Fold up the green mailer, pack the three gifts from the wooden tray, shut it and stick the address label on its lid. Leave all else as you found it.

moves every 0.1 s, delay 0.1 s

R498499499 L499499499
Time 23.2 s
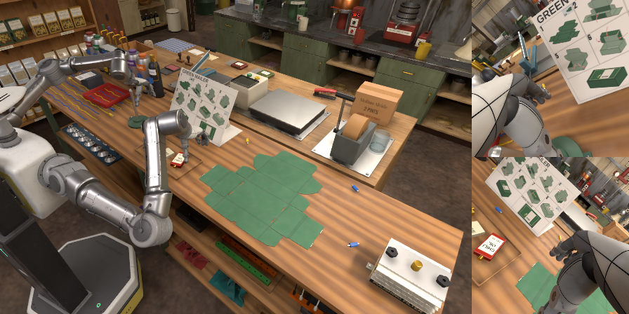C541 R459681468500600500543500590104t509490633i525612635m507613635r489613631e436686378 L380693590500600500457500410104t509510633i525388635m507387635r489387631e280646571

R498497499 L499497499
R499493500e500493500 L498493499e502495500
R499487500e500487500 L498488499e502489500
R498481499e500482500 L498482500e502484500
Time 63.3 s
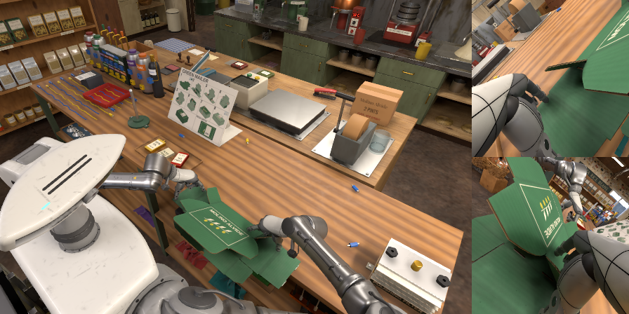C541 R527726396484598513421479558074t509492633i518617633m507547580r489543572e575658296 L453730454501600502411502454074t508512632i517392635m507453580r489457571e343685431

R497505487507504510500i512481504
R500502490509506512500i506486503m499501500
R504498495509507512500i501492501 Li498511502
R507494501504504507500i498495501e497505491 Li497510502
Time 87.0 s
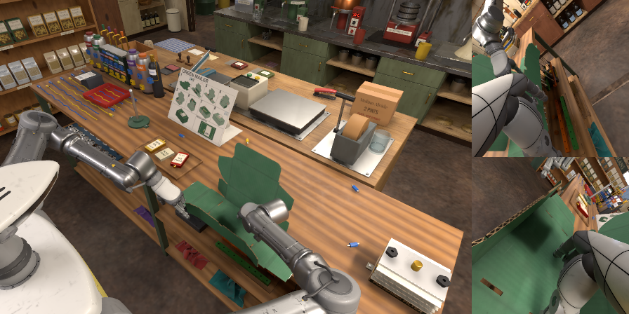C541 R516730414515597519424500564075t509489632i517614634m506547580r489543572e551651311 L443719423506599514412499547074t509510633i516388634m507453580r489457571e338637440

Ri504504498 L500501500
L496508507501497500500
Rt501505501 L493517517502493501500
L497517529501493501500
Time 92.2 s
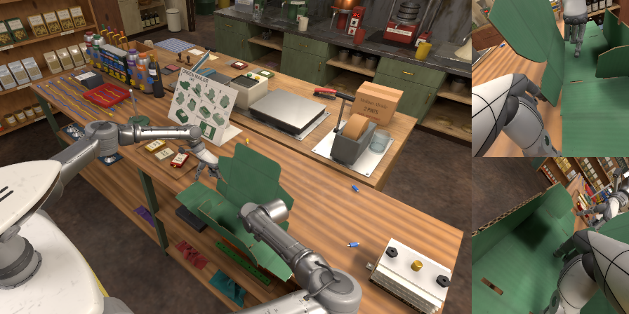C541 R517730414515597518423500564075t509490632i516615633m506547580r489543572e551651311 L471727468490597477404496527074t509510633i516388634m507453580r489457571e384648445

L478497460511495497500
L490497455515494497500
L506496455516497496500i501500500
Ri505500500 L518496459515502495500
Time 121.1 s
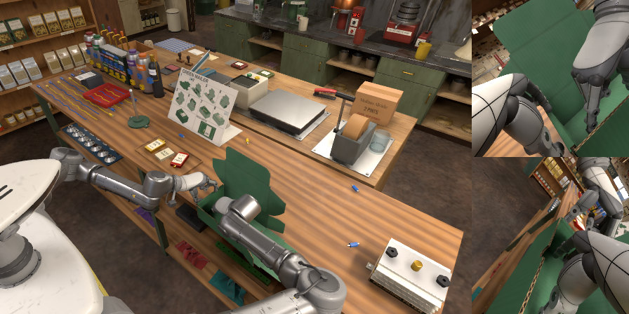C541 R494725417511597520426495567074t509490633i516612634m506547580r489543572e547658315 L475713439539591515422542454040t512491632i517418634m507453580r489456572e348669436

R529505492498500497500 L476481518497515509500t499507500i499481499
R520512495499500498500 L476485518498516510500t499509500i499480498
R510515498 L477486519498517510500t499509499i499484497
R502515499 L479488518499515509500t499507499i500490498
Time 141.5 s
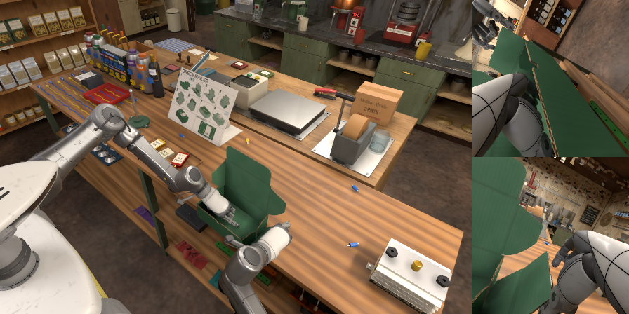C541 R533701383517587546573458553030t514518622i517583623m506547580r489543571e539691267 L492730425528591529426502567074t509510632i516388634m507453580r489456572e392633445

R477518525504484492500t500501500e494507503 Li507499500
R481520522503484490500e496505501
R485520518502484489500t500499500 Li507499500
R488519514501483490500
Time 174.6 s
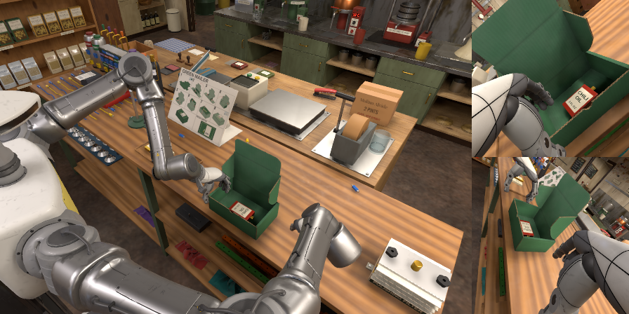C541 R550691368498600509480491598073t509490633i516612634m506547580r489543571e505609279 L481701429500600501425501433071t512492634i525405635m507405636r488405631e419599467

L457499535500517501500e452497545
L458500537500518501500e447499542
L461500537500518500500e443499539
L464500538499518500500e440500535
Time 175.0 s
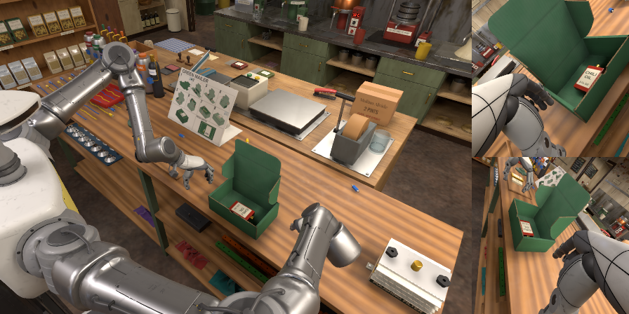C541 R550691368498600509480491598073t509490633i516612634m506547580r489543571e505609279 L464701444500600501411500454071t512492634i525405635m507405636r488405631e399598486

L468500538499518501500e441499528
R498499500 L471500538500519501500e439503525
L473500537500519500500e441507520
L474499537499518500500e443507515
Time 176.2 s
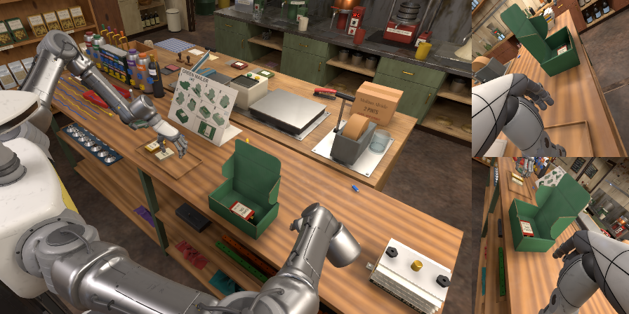C541 R549690368498600509480491598073t509490633i516612634m506547580r489543571e505609279 L430701490502600500406501534071t512492634i525405635m507405636r488405631e342593501

L473501537500518502500e489514504
L474501537500518502500e491517505
L475500536500519501500e493520506
L477500534500518501500e496521506
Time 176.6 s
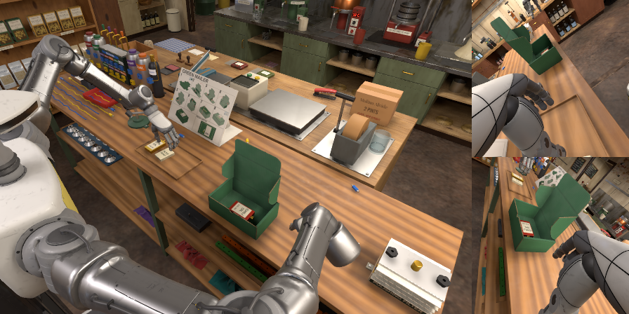C541 R549690368498600509480491598073t509490633i516612634m506547580r489543571e505609279 L418701508501600500421501561071t512492634i525405635m507405636r488405631e334600502

L481500529500515501500e499520505
L486500521500510501500e502515504
L492500511500506500500e503510503
hold
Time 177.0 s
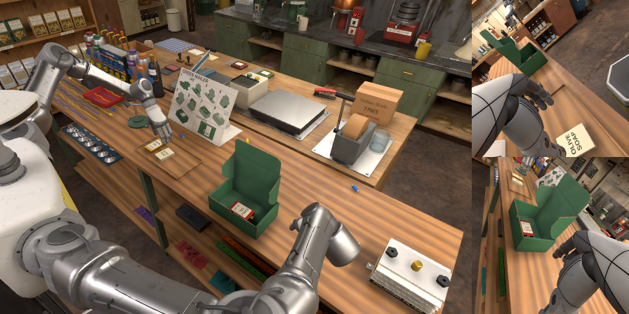C541 R549690368498600509480491598073t509490633i516612634m506547580r489543571e505609279 L412701517500600500431500573071t512492634i525405635m507405636r488405631e333605503

hold
hold
L500499499
hold
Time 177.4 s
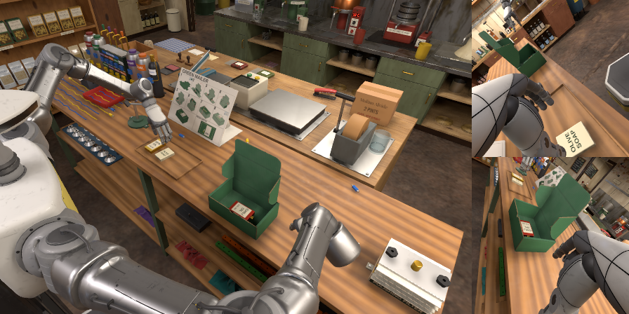C541 R549690368498600509480491598073t509490633i516612634m506547580r489543571e505609279 L412701517500600500432500574071t512492634i525405635m507405636r488405631e333606504

L500499499
hold
hold
L499500499
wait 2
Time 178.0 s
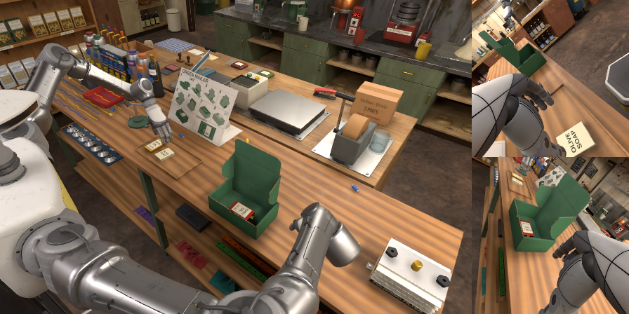C541 R549690368498600509480491598073t509490633i516612634m506547580r489543571e505609279 L412702517500600500432500573071t512492634i525405635m507405636r488405631e333606504

L499511499t500502500i500499500m500499500r500498500e503512503
L499525499e502524505
L499538500500499500500e505531506
L499543501e510532506
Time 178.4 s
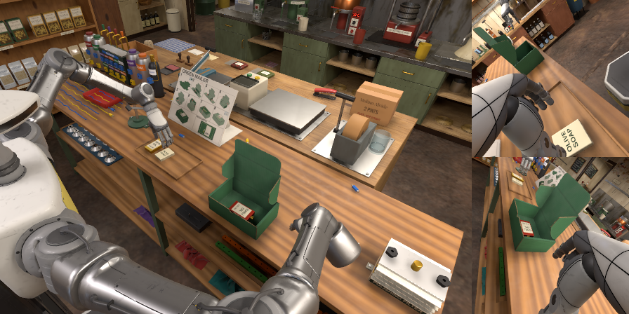C541 R549690368498600509480491598073t509490633i516612634m506547580r489543571e505609279 L412709517500600500432500573074t511494634i525404635m507404635r488403631e333611505

L499539500
L499529499
L499522499
L499518499
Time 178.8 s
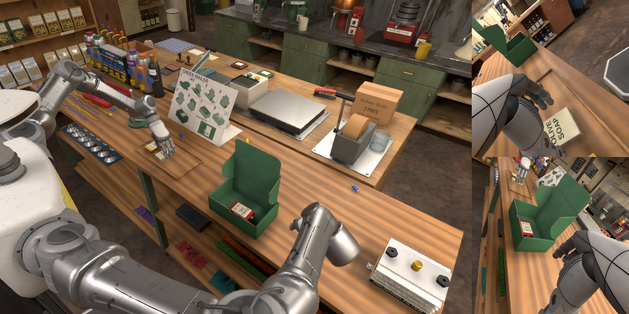C541 R549690368498600509480491598073t509490633i516612634m506547580r489543571e505609279 L412725517500600499432500573074t511494634i525404635m507404635r488403631e337623507

L499511499
hold
hold
hold
hold
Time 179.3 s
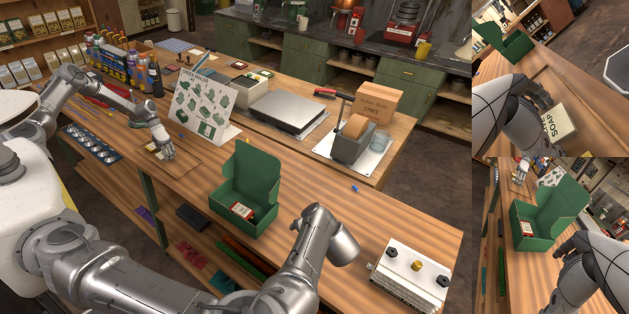C541 R549690368498600509480491598073t509490633i516612634m506547580r489543571e505609279 L412728517500600500432500573074t511494634i525404635m507404635r488403631e337625507

Lt500499500i500502500m500502500r500502500
Lt501496500i500505500m500505500r500505500
Li500505500
Lt501496500i500505500m500505500r500505500
Lt501496500i500505500m500505500r500505500
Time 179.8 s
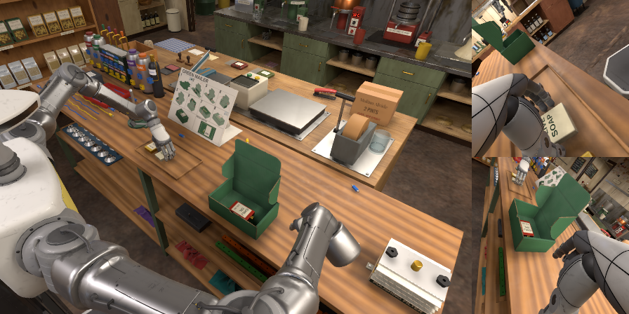C541 R549690368498600509480491598073t509490633i516612634m506547580r489543571e505609279 L412728517500600500432500573066t512491634i525409635m507409636r488408631e337625507

Lt501496500i500505500m500505500r500505500
Lt501496500i500505500m500505500r500505500
Lt501496500i500505500m500505500r500505500
Lt501496500i500505500m500505500r500505500
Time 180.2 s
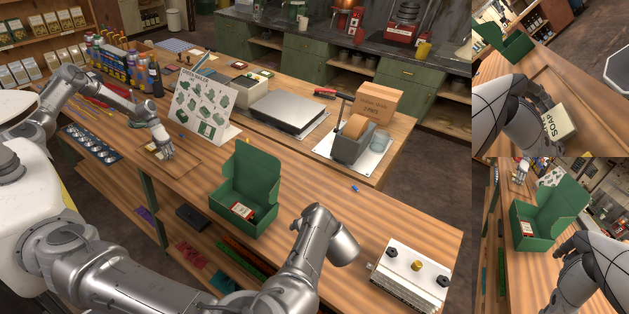C541 R549690368498600509480491598073t509490633i516612634m506547580r489543571e505609279 L412728517500600500432500573054t513486634i525416635m507416636r488415631e337625507

Lt500501500i500501500m500505500r500505500
Lt500496500i500502500m500501500r500505500
Lt501488499i499505499m500501499
Lt501480498i499508499m500503499r500502500
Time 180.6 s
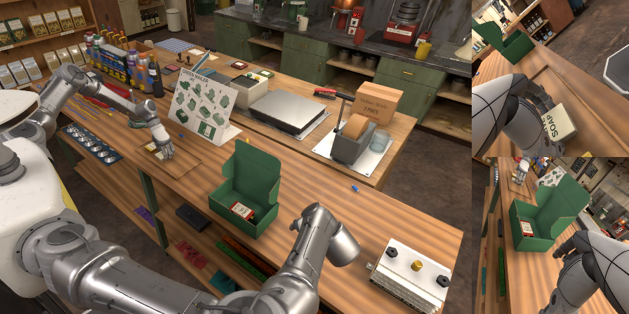C541 R549690368498600509480491598073t509490633i516612634m506547580r489543571e505609279 L412728517500600500432500573052t513486634i525418635m507418636r488419632e337625507

Lt501481498i499508499
Lt501480497i499510499m500506499r500503499
Lt501481497
Lt501481497
Lt501481497i500511498r500503499
Lt501481497
L499498499t501481497
L499489499t501481497i499510498r500502500
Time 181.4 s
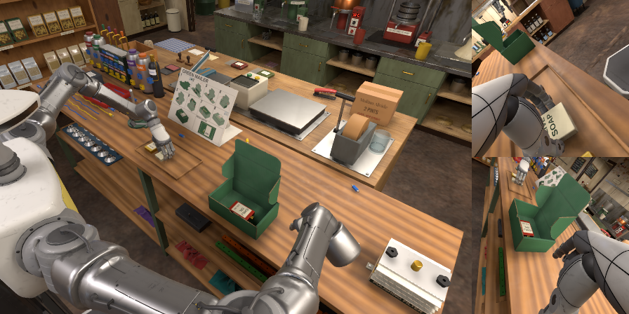C541 R549690368498600509480491598073t509490633i516612634m506547580r489543571e505609279 L412728517500600500432500573050t513484634i525418636m507418636r488418631e337625507

L499477500t501481497
L500463500t501481497
L501454497500499500500t501481497
L506453488500494500500t501481497
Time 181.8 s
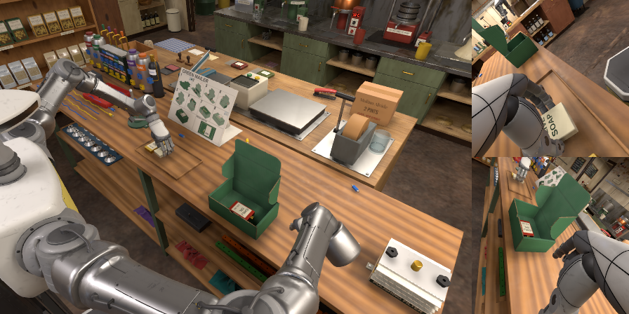C541 R549690368498600509480491598073t509490633i516612634m506547580r489543571e505609279 L412720517500600500432500573050t513484634i525418635m507418636r488418631e335619506

L513459478500489500500t501481497
L519473469500485500500t501481497
L523487463499482500500t501481497e504484497
L524495462499481500500t501481497
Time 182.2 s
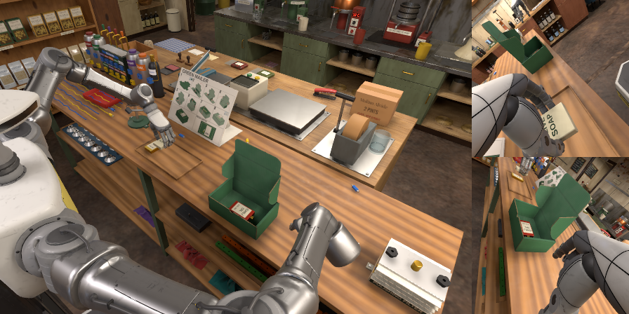C541 R549690368498600509480491598073t509490633i516612634m506547580r489543571e505609279 L418703507500600501420500560050t513484634i525418635m507418636r488418631e330607503

L524498461500481500500t501481497
L523498461500481500500t501481497
L524498460500481499500t501481497
L524498461500481499500t501481497
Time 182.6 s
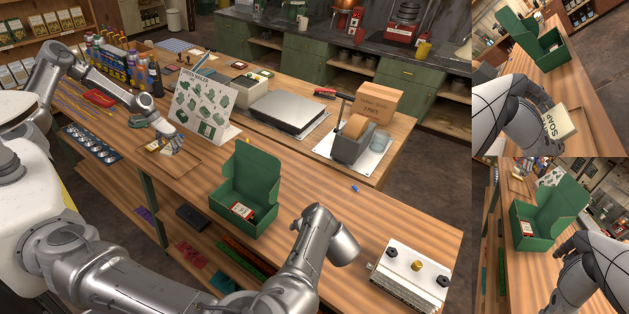C541 R549690368498600509480491598073t509490633i516612634m506547580r489543571e505609279 L429702491499600500406499535050t513484634i525418635m507418636r488418631e339599502

L524498461500482499500t501481497
L525497461500482499500t500481497
L524498461500481500500t500481497e553481487
L523498461500481500500t500481497e549491488
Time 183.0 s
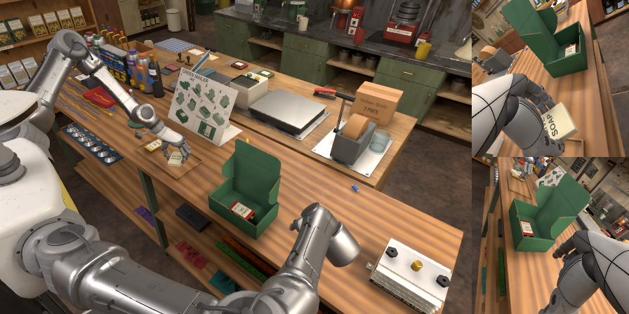C541 R549691368498600509480491598073t509490633i516612634m506547580r489543571e505609279 L441702475500600500400500508050t513484634i525418635m507418636r488418631e360589498

L522499462500481500500t500481497e544501490
L523499462501481499500t500481497e542510492
L524499462501481499500t500481497e542518493
L526499461500481500500t500481497e543523493
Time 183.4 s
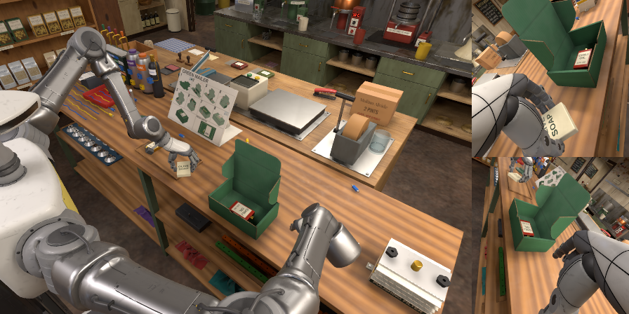C541 R549691368498600509480491598073t509490633i516612634m506547580r489543571e505609279 L450701461500600500401500483050t513484634i525418635m507418636r488418631e374589495

L528499461500481500500t500481497e549522485
L532499460500481499500t500481497e556513474
L536498460500482499500t500481497e559505463
L540498461500482499500t500481497e558504456
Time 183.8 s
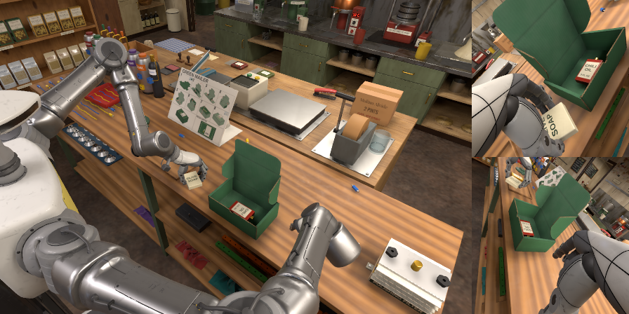C541 R549691368498600509480491598073t509490633i516612634m506547580r489543571e505609279 L462702445499600500410499456050t513484634i525418635m507418636r488418631e394596488

L542498462501482499500t500481497e554503452
L543498463501483499500t500481497m499506499e548506451
L544498466500484500500t500481497e541509453
L547499475500486500500t500481497r501503499e534512458
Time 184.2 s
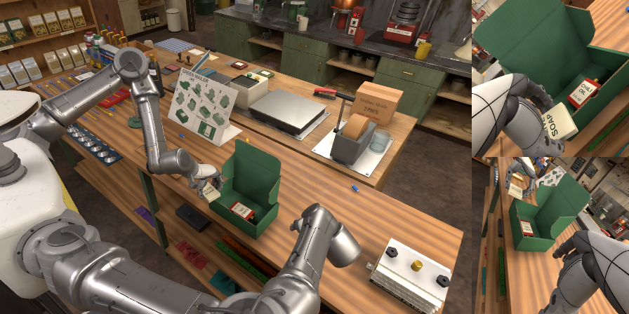C541 R550691368498600509480491598073t509490633i516612634m506547580r489543571e505609279 L482702428499600500427500432050t513484634i525418635m507418636r488418631e421598464

L550500488500489499500t500481497e527515465
L549506504500494498500t500481497e519520477
L544512517t500481497r500502500e513524488
L528525518500500499500t500481497
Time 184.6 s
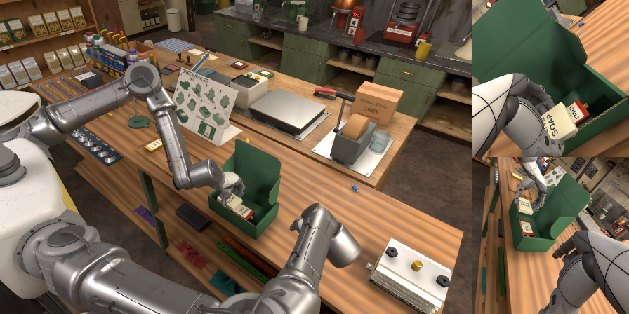C541 R550691368498600509480491598073t509490633i516612634m506547580r489543571e505609279 L503704425499600500437499422050t513484634i525418635m506418636r489418631e430605454

L513536511500500499500t500481497
L504536505t500481497
L500529502t500481497e505526497
L498522501t500481497e504519496
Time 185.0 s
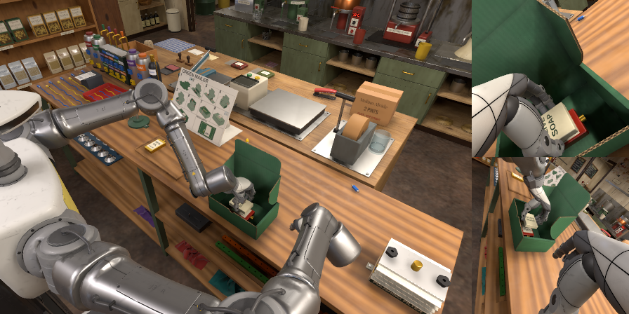C541 R549691368498600509480491598073t509490633i516612634m506547580r489543571e505609279 L509716428499600500437499422050t513484634i525418635m506418636r489418631e432615453

L498515501t500481497
L498508501t500481497
Lt500481497
Lt500481497
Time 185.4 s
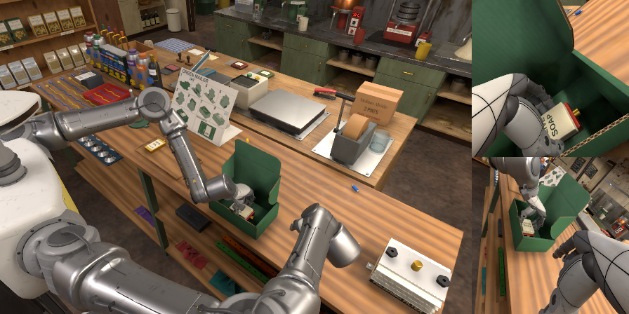C541 R549691368498600509480491598073t509490633i516612634m506547580r489543571e505609279 L509723429499600500437500422050t513484634i525418635m506418636r489418631e433620452

Lt500481497
Lt499481497
Lt499481497
L498499501t499481497
Lt499481497
Lt499481497
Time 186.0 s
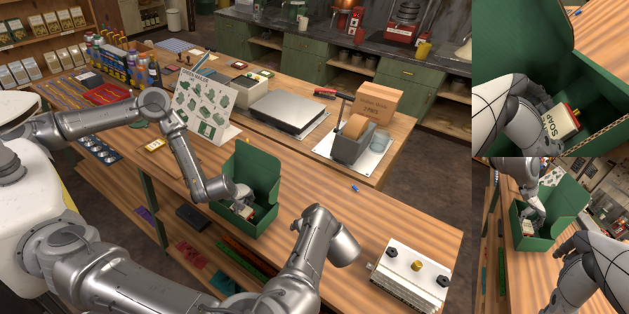C541 R549691368498600509480491598073t509490633i516612634m506547580r489543571e505609279 L509723429500600500437500422050t513484634i525418635m506418636r489418631e433620452

Lt499481497
Lt499481497
Lt499481497
Lt499491499i500505499m500503499r500501500
L498498500t500499500i500501500m500501500r500501500
Lt500501500i500499500m500499500r500499500
hold
Lt500500499i500499500m500498500r500498500
Lt500501500i500499500r500498500
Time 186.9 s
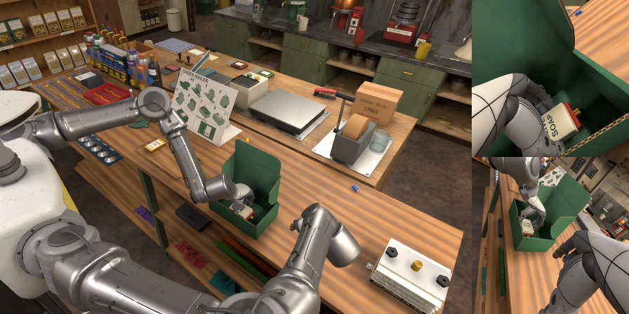C541 R549691368498600509480491598073t509490633i516612634m506547580r489543571e505609279 L509723429500600500437500422054t512487634i525417635m506417636r489417631e433620452

Lt499504500i500494500m500495500r500495500
Lt499506500i500491500m500491500r500491500
Lr500492500
Lt500501500
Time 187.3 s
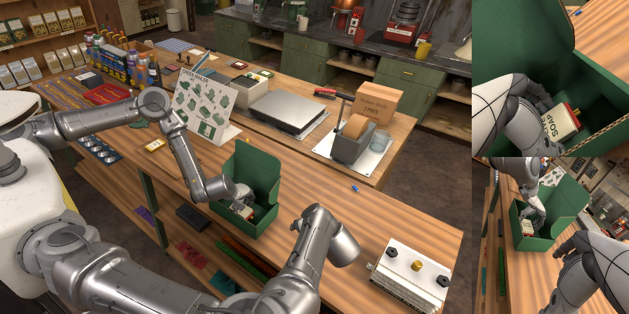C541 R549691368498600509480491598073t509490633i516612634m506547580r489543571e505609279 L509723429500600500437500422066t512491634i525409635m507409636r489409631e433620452

hold
hold
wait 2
L498492500
L498480500
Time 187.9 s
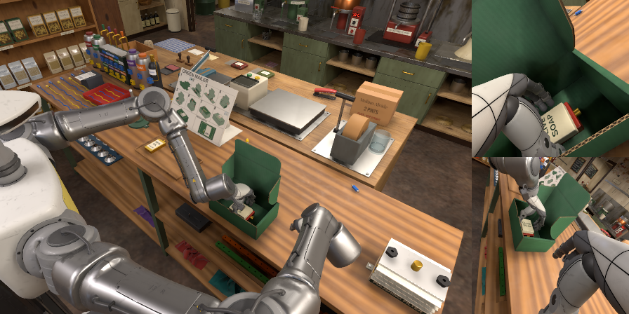C541 R549691368498600509480491598073t509490633i516612634m506547580r489543571e505609279 L509723429500600500437500422068t512491634i525407635m507407636r489407631e433620452

L496466499e497476501
L492455496e494467502
L482457490e492466503
L467470484e491471504
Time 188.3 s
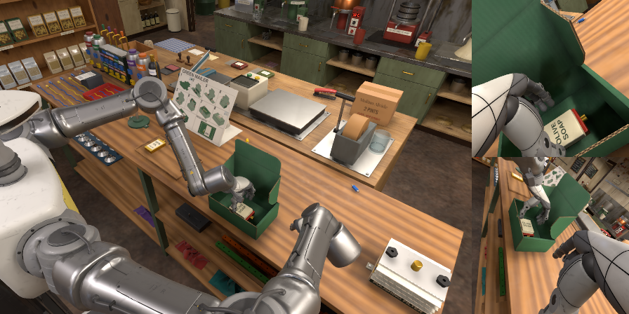C541 R549691368498600509480491598073t509490633i516612634m506547580r489543571e505609279 L507708428500600500437500422068t512491634i525407635m507407636r489407631e430607454

L455483487500503500500e489478510
L449492498500507501500e483483521
L449496513500511501500e476488532
L452499526500513501500e469491539
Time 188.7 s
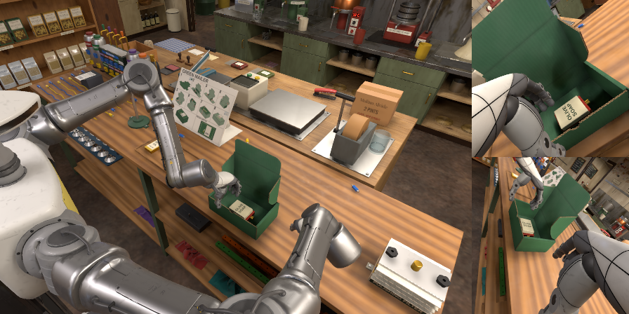C541 R550690368498600509480491598073t509490633i516612634m506547580r489543571e505609279 L492702423501600500433501425068t512491634i525407635m507407636r489407631e425599459

L454499533499514501500e463495543
L456499534499515501500e458496544
L457499535500515501500e454498543
L459500536500516501500e449500541
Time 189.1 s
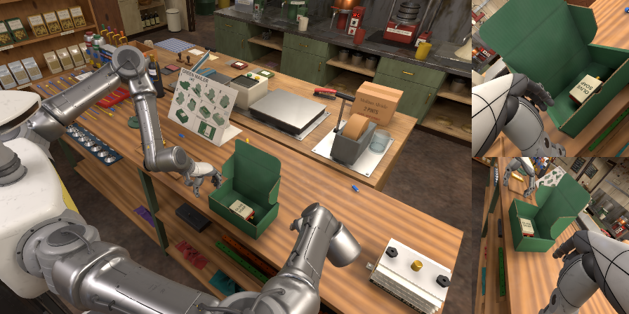C541 R549690368498600509480491598073t509490633i516612634m506547580r489543571e505609279 L473701435501600500420501440068t512491634i525407635m507407636r489407631e410596477

L461500538500516501500e444500539
L462500540499516501500e438502536
L464500542499516500500e431509535
L466500544500516500500e428511530
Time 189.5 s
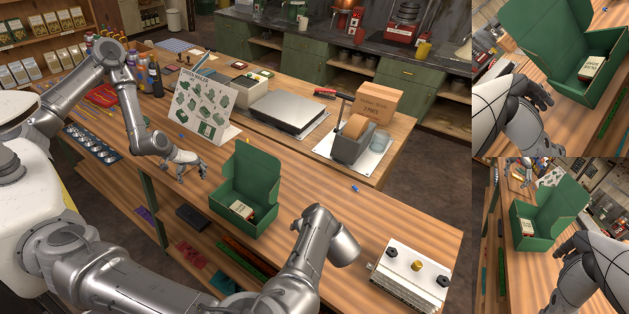C541 R549690368498600509480491598073t509490633i516612634m506547580r489543571e505609279 L456701451500600500408500461068t512491634i525407635m507407636r489407631e385596493

L467500544500517500500e428511522
L468500544500517500500e436502512
L469499544500516500500e447494504
L469498544500516500500e455490499
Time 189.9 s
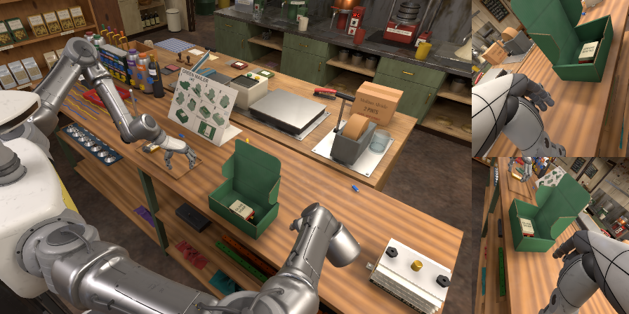C541 R549690368498600509480491598073t509490633i516612634m506547580r489543571e505609279 L441701471500600501401501488068t512491634i525407635m507407636r489407631e349598502

L469500543499517501500
L468500543499517501500
L471499540500515500500
L477498533500512500500
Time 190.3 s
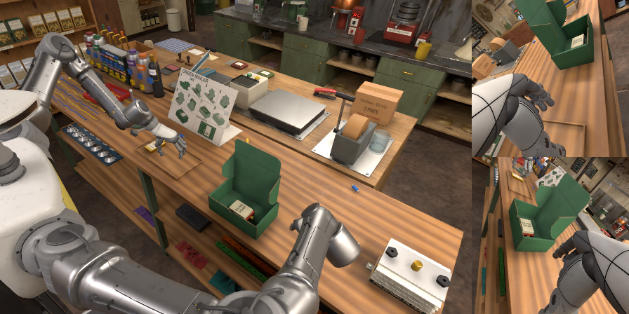C541 R549690368498600509480491598073t509490633i516612634m506547580r489543571e505609279 L429701488500600500400500510068t512491634i525407635m507407636r489407631e337595501

L480499528500511500500e490502499
L479500529500511501500e486512502
L472502536500514501500e482518503
L469500542499516501500e482521503
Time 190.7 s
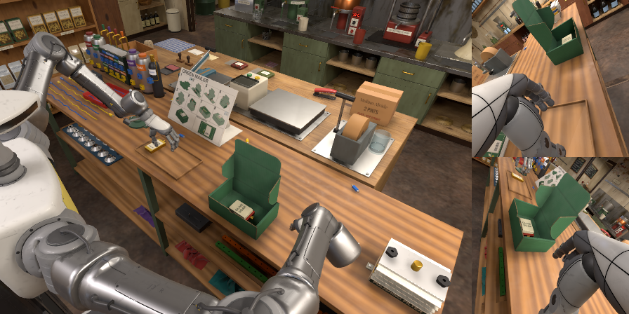C541 R549691368498600509480491598073t509490633i516612634m506547580r489543571e505609279 L420701501501600501404501527068t512491634i525407635m507407636r489407631e330596500

L468499544499517500500e485525504
L469500544500516501500e489525504
L470500542500516501500e496524505
L472500538500515501500e502520505
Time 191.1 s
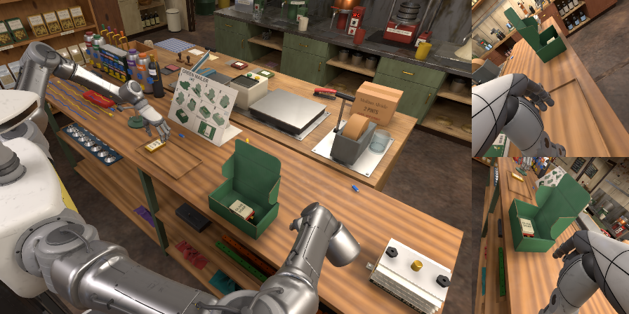C541 R549690368498600509480491598073t509490633i516612634m506547580r489543571e505609279 L407701519501600500413500550068t512491634i525407635m507407636r489407631e322605501

L477499531500512500500e508513505
L485499521500508500500
L494499509
hold
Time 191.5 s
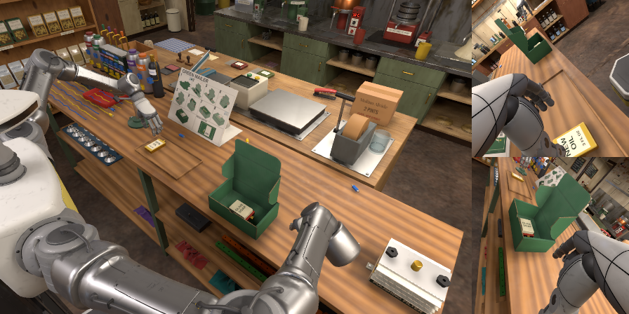C541 R549690368498600509480491598073t509490633i516612634m506547580r489543571e505609279 L397701533501600500423501564068t512491634i525407635m507407636r489407631e322611502

hold
hold
L499499499500501500500
L499500499t500501500i500499500r500499500
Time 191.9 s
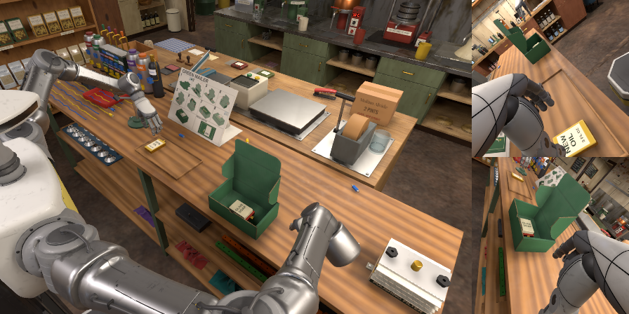C541 R549690368498600509480491598073t509490633i516612634m506547580r489543571e505609279 L396701533500600500424500565068t512491634i525407635m507407636r489407631e323611502

L500510499t500503500i500497500m500497499r500497500
L500522499
L500535500m500498500
L500543499
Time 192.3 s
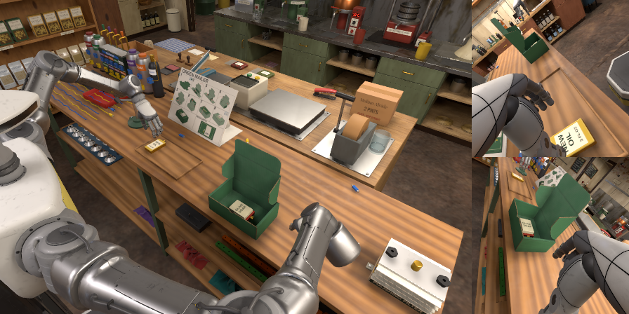C541 R549690368498600509480491598073t509490633i516612634m506547580r489543571e505609279 L397706533500600499424500565072t511493634i525405635m507405635r489404631e324613503

L500540499
L499531499
L499523499
L499518499
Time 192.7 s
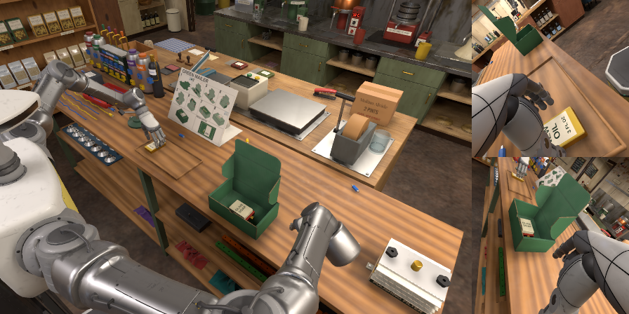C541 R549690368498600509480491598073t509490633i516612634m506547580r489543571e505609279 L397722533500600499424501565073t511494634i525405635m507404636r489404631e329623505

L500512498501500500500
hold
hold
hold
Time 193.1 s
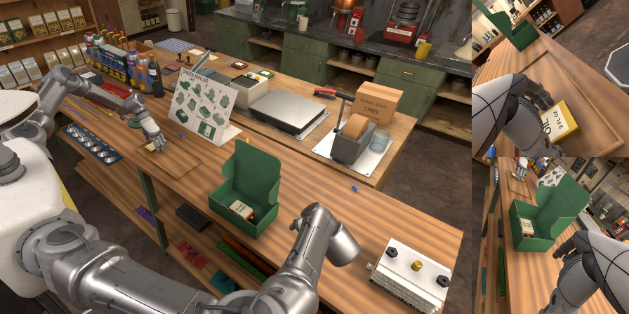C541 R549690368498600509480491598073t509490633i516612634m506547580r489543571e505609279 L397728533500600500424500565073t511494634i525405635m507404636r489404631e330626506

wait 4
Lt500497500i500503500m500503500r500503500
Lt501495500i500505500m500505500r500505500
Li500505500m500505500r500505500
Lt501496500i500505500m500505500r500505500
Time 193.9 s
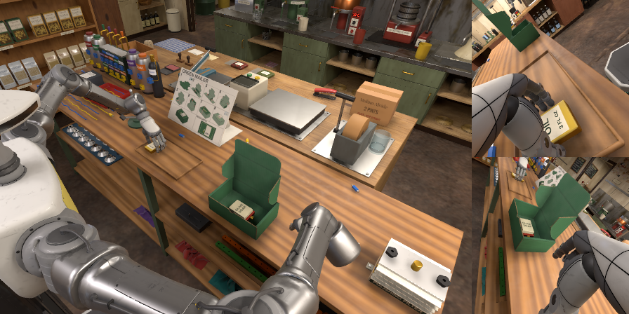C541 R549690368498600509480491598073t509490633i516612634m506547580r489543571e505609279 L397728533500600500424500565065t512490634i525409635m507409636r489408631e330626506

Lt501496500i500505500m500505500r500505500
Lt501496500i500505500m500505500r500505500
Lt501496500i500505500m500505500r500505500
Lt501496500i500505500m500506500r500505500
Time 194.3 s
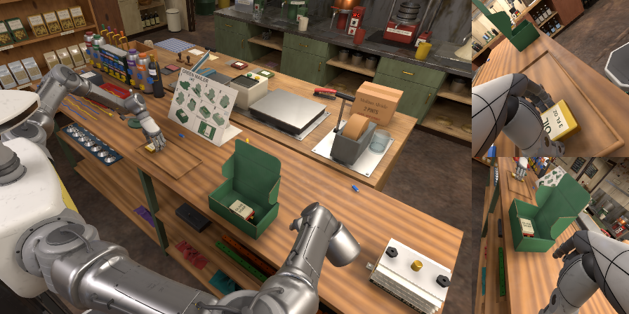C541 R549690368498600509480491598073t509490633i516612634m506547580r489543571e505609279 L397728533500600500424500565056t513486634i525414635m506414636r489414631e330626506

Lt500501500i500501500m500506500r500505500
Lt500497500i500501500m500501500r500505500
Lt501489499i499504499m500501499
Lt501481498i499508499m500502499r500502500
